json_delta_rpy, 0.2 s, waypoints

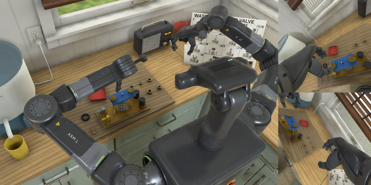R 459 -293 301, 0 -1 -100, 85 52 0, 52, tips 15 13 124, 24 80 126, 6 81 125, -10 40 66, -22 39 59. L 469 54 226, -1 0 -100, -98 -18 1, 44, tips 15 -17 124, 24 -77 125, 6 -77 125, -10 -40 66, -21 -39 59. Base. Camera -178 337 994, 55 -36 -75, -50 -87 5

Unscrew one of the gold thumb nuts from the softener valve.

{"right": {"position": {"x": -0.4, "y": -0.2, "z": 0.1}, "rotation": {"roll": 0.0, "pitch": 0.0, "yaw": -0.1}, "thumb": {"thumb_x": 0.1, "thumb_y": 0.2, "thumb_z": 0.1}, "index": {"index_x": 0.1, "index_y": -0.4, "index_z": 0.1}, "middle": {"middle_x": 0.0, "middle_y": -0.3, "middle_z": 0.2}, "ring": {"ring_x": 0.0, "ring_y": 0.1, "ring_z": 0.1}, "little": {"little_x": 0.2, "little_y": 0.0, "little_z": 0.2}}, "left": {"position": {"x": -0.8, "y": -0.2, "z": -23.4}, "rotation": {"roll": -0.2, "pitch": -0.3, "yaw": 0.5}, "grip": 0.47, "thumb": {"thumb_x": 0.0, "thumb_y": 1.2, "thumb_z": 0.1}, "index": {"index_x": 0.1, "index_y": -0.2, "index_z": 0.1}, "middle": {"middle_x": 0.0, "middle_y": -0.3, "middle_z": 0.1}, "ring": {"ring_x": -0.4, "ring_y": 0.1, "ring_z": 0.3}, "little": {"little_x": 0.5, "little_y": 0.0, "little_z": -0.4}}}
